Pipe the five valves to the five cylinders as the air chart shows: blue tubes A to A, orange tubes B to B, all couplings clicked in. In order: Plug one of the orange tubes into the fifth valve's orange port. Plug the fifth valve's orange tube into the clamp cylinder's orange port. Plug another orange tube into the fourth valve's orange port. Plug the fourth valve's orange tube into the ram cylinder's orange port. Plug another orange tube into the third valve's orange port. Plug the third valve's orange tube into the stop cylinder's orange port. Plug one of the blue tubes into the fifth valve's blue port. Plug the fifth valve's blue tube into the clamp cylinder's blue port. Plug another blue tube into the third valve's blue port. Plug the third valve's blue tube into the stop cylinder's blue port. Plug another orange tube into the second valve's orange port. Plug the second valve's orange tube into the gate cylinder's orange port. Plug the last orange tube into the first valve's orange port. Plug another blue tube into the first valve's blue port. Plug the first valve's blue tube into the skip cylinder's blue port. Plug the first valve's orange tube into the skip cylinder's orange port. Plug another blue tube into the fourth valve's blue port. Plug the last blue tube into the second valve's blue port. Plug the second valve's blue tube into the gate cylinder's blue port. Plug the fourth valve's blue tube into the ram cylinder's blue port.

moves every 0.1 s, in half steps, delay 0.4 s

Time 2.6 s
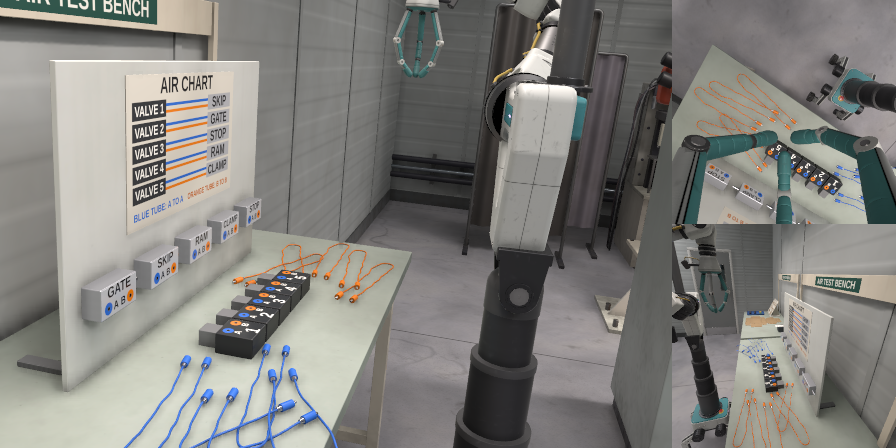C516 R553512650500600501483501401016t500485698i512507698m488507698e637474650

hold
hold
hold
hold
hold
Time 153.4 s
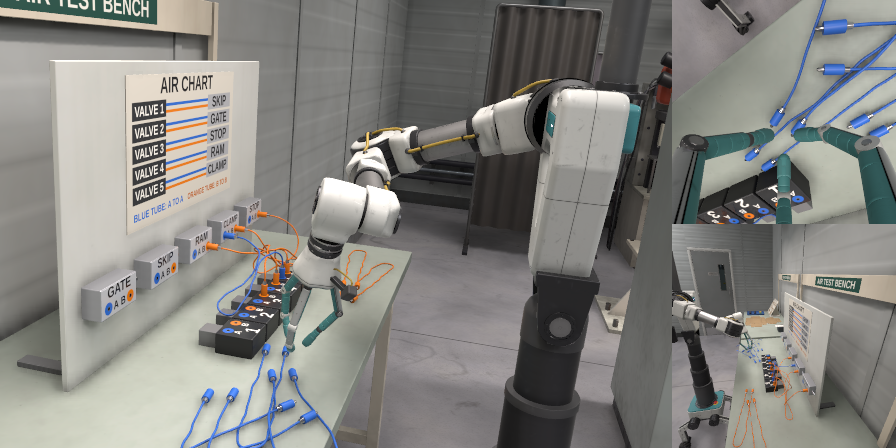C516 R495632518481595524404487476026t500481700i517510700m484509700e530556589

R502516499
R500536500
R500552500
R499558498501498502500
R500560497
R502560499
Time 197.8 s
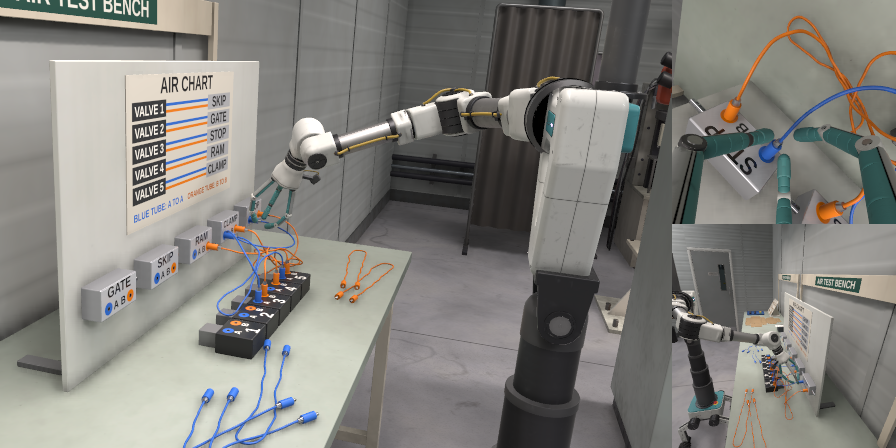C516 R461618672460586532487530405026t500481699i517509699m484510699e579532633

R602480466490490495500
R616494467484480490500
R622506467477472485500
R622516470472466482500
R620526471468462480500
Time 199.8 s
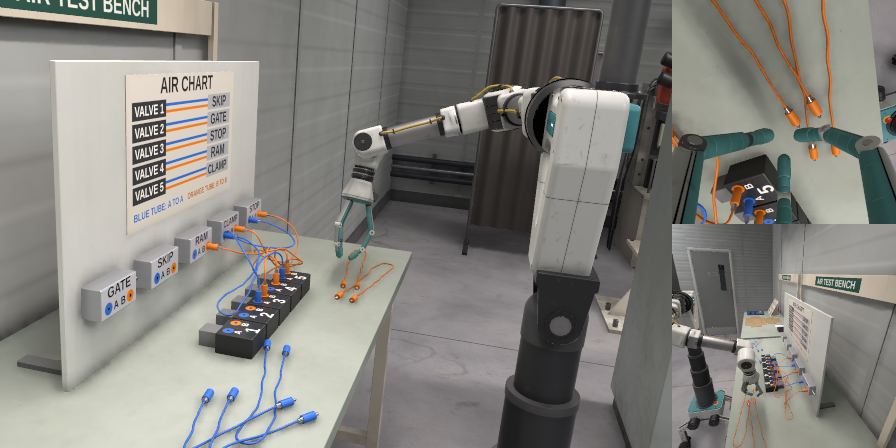C516 R518633655484595474542483411026t500481699i517510699m484510699e608528638

R507552499
R504558499
R504560499
R503558497502498499500
R503550497
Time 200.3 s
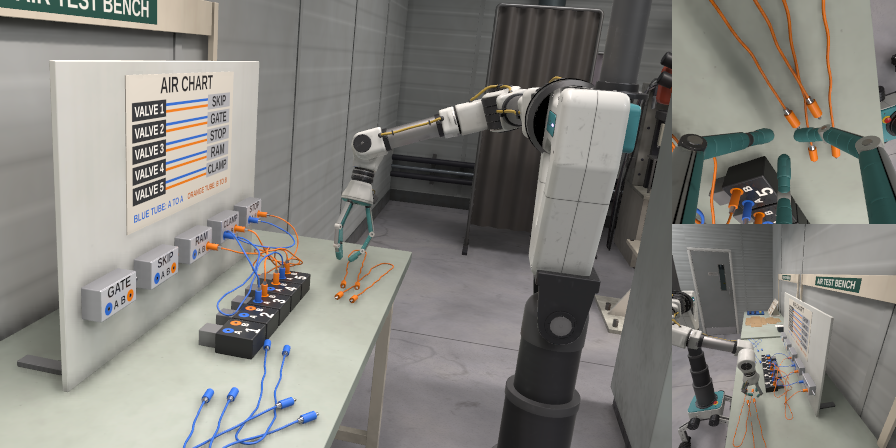C516 R518635655484595473542482411026t500481699i517510699m484510699e607528638

R503540497
R500524497
hold
R502502496
R502498496
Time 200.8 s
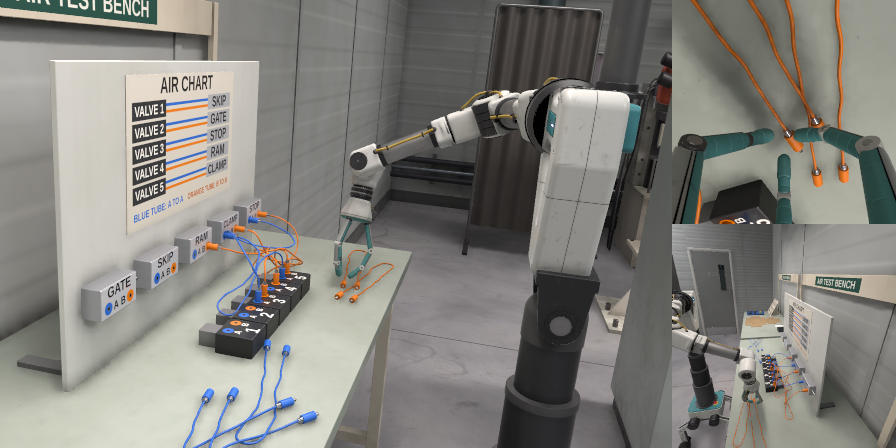C516 R518647656485595473543482412026t500481699i517510699m484510699e602532638

hold
Rt500499501
Rt500501501i498499500m502499500
Rt500504500i496498500m504498500
R502502496t500505500
Rt500505500i496498500m504498500
R502502496t500504500i496497500m504498500
Rt500504500i496497500m504498500
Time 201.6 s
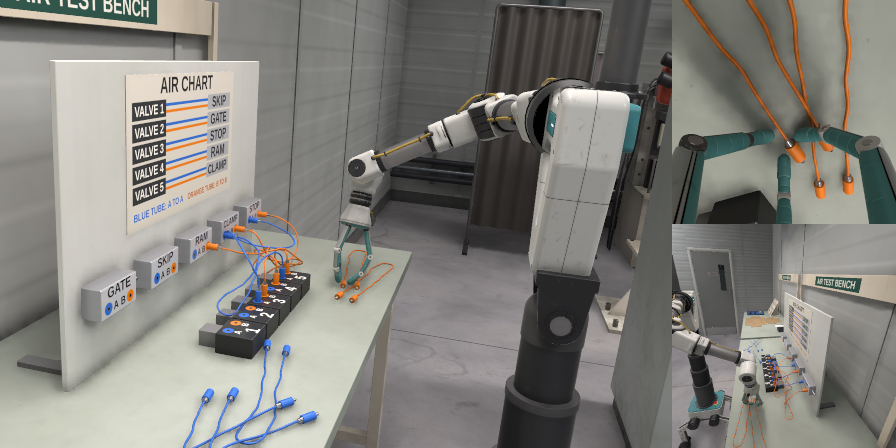C516 R518650656485595474544482412025t500481699i516510699m484509699e600533637

Rt500504500i501500500m499500500
Rt500504501i501501500m500501500
Rt500504500
Rt500504500
Rt500505500
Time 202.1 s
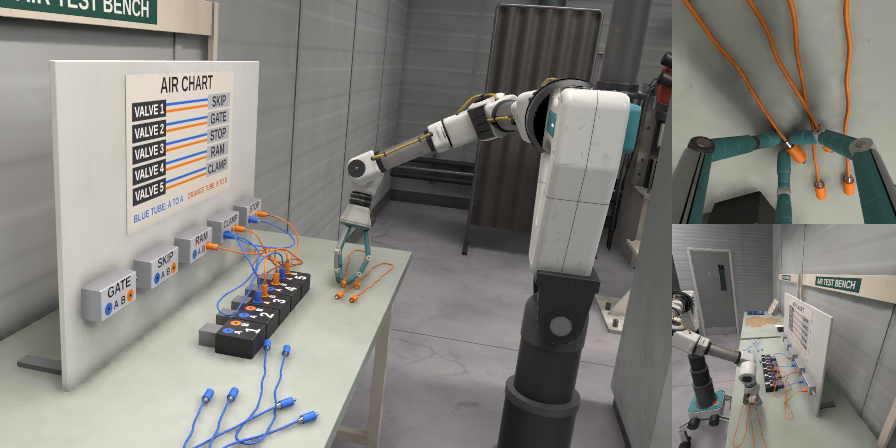C516 R518651656485595473544482412013t500489699i511507699m488507700e600533637

Rt500505500
Rt500505500
R502496496t500506500
R503490497t500507497i492494497m510494496
R502478496t500514493i482489493m520488492
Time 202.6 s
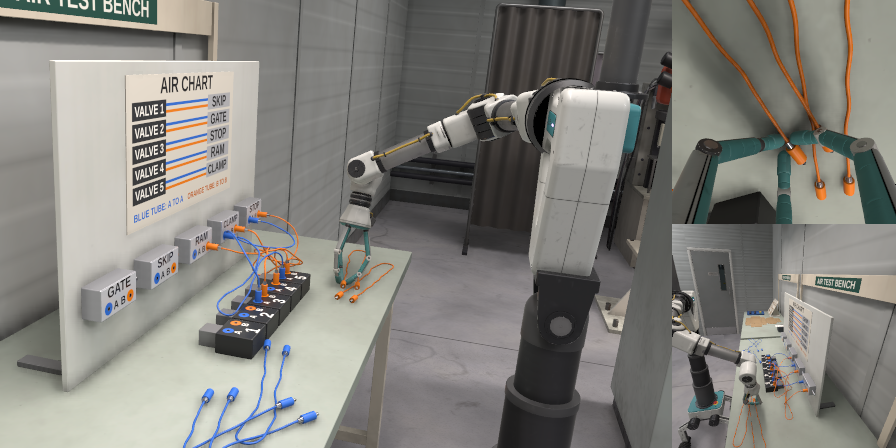C516 R518651656485595473544482412010t500494700i512507699m487508700e600533637

R503466497t500516492i478486491m522487491
R502446496t500513494i484489493m515492494
R503432497t500507498i492493498m505499499
R503418497t500506498i493494498m504499499
R502416496
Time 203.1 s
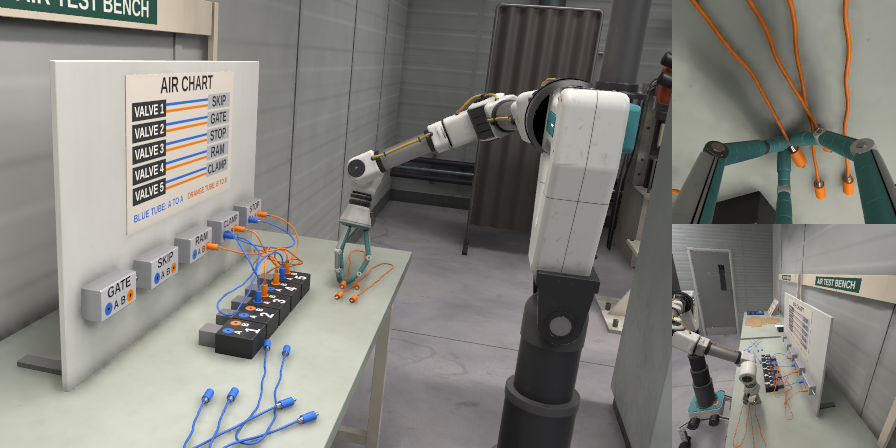C516 R518650656485595473544482412001t500500699i510507698m492504698e600533637

R502436496
R502462496
hold
hold
hold
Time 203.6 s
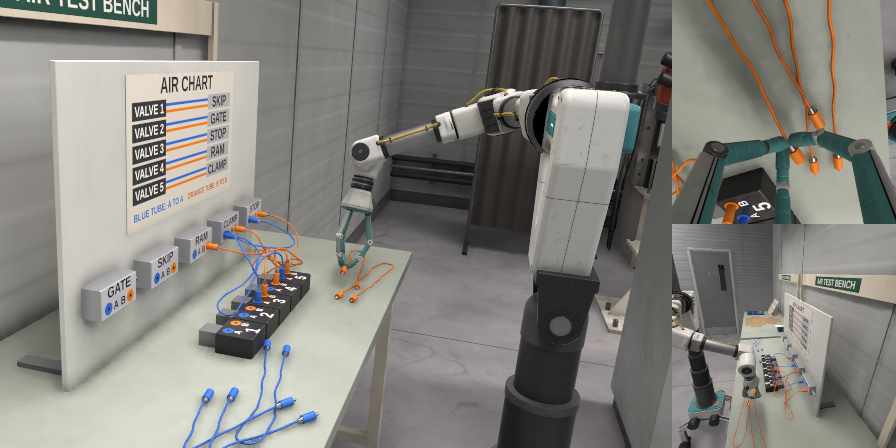C516 R518638656485595474544483412000t500500699i509507699m494501697e606530638

R497468487508494503500
R492442475516488507500
R484420456526482512500
R478414440533478514500
R470420425537474516500
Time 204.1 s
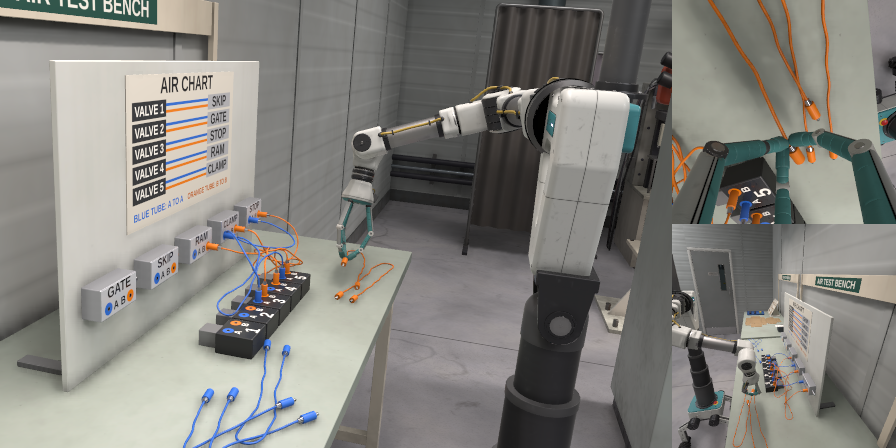C516 R518634656485595473544482412000t500500699i509507699m494501697e607529638

R463426416540472516500
R460432410540472516500
R458438404540472519500
R457446403540472519500
R455452401540470519500
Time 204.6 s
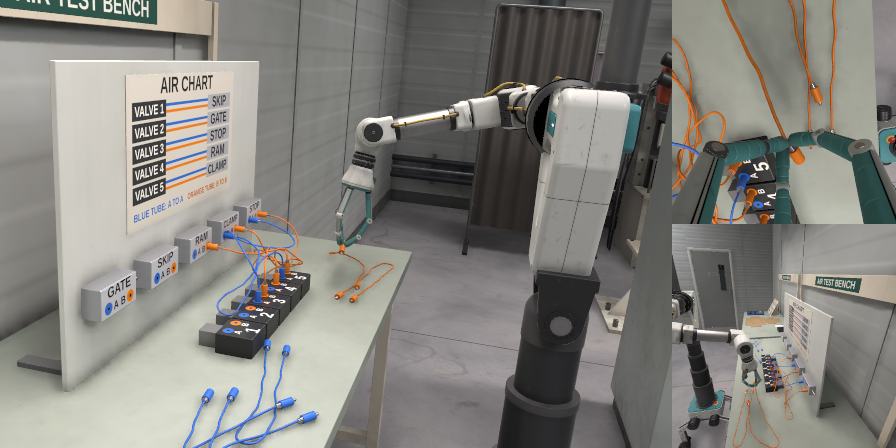C516 R515621649481597487554500416000t500500699i509507699m494501697e616526638

R451458400540470519500
R451464400540472516500e459504504
R450470398540472516500e443506504
R449476397541472517500e433508502
R447484398540472519500
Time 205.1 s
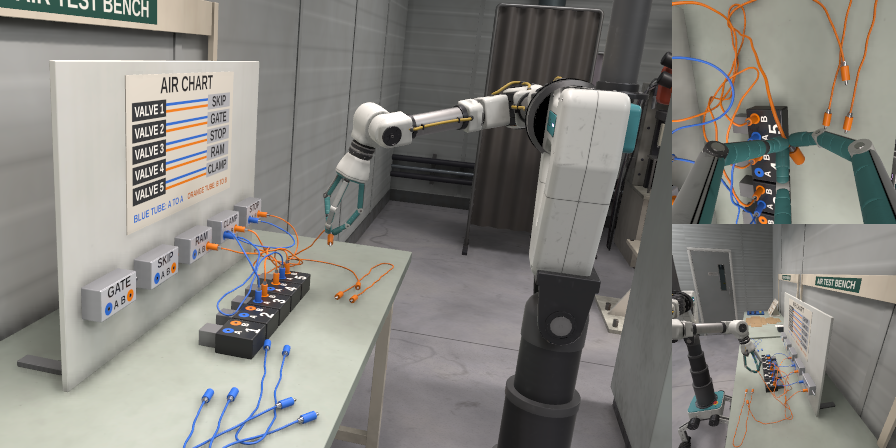C516 R506610633470595509567528432000t500500699i509507699m494501697e618526638

R447490398540472519500
R446496399540472519500
R444502400541470517500
R443510402541470517500
R443518402541472517500
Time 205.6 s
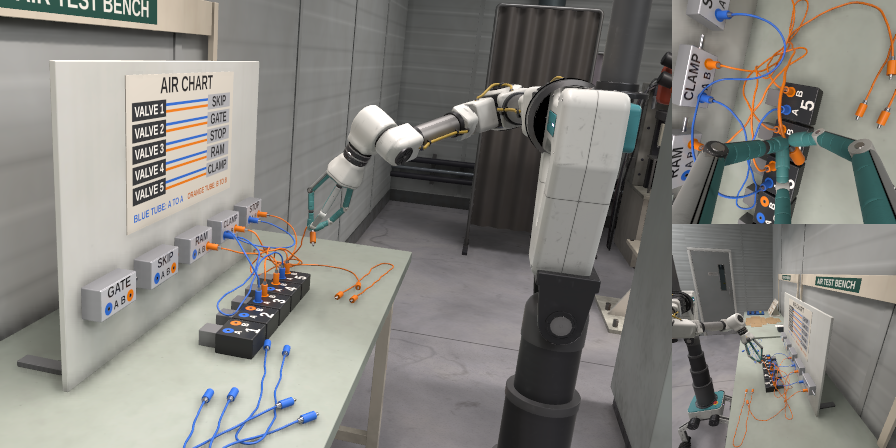C516 R495604615456586528574552456000t500500699i509507699m494501697e606527638

R444528403540472519500
R445534408540472519500e398552458
R446544412540470519500
R450552417541472517500
R456564427537474516500
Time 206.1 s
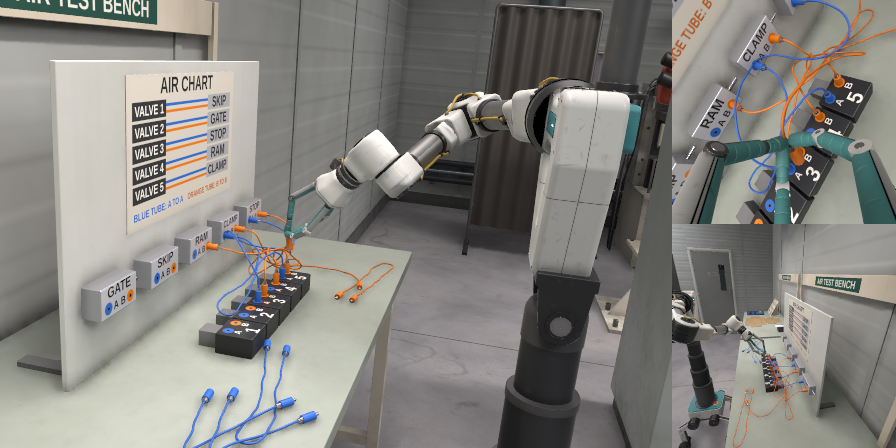C516 R483604597441570539572568488000t500500699i509507699m494501697e585535635

R464570439530478514500
R476568457
R487560472510492505500
R495538485
R499520493
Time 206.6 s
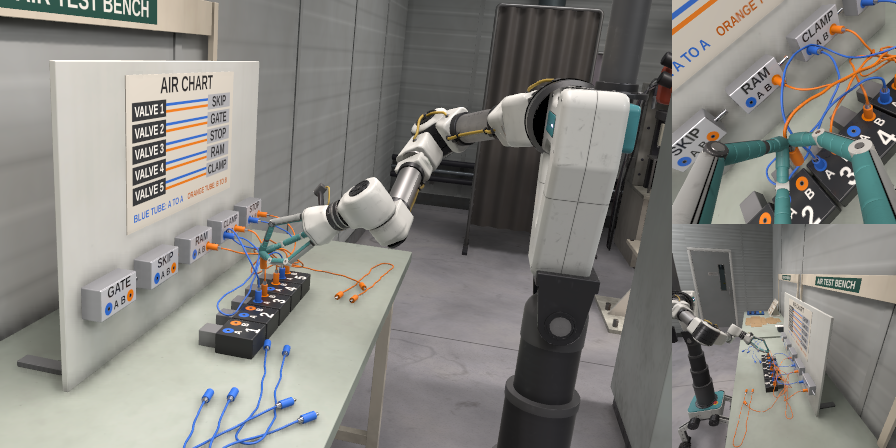C516 R471612581426551543563575520000t500500699i509507699m495501697e565546625

hold
hold
hold
hold
hold
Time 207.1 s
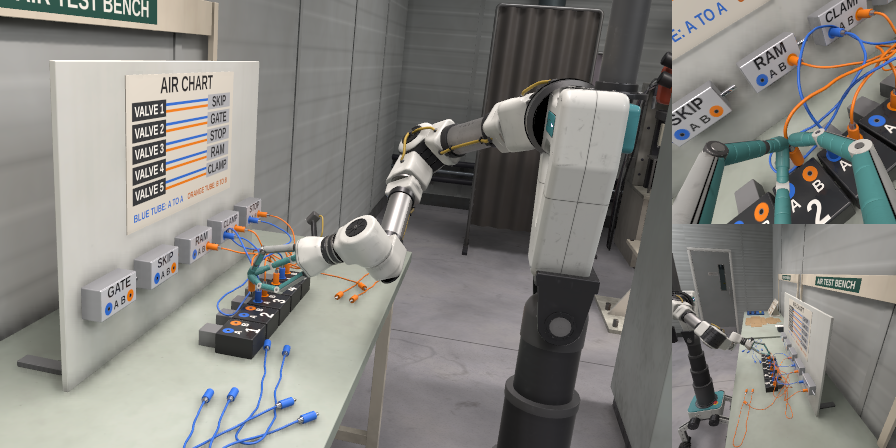C516 R467622576421545542559575530000t500500699i509507699m495501697e559554619

hold
hold
hold
hold
hold
